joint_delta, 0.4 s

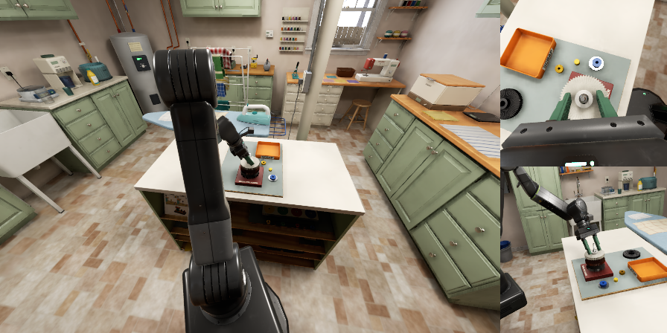R joints 11 36 95 -39 52 -71, 512 -251 138, -4 -49 -87, -100 8 0, 48. Torso joints 481. Camera -90 -30 669, 70 -26 -67, -35 -94 0

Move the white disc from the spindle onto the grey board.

R500496499503505496452
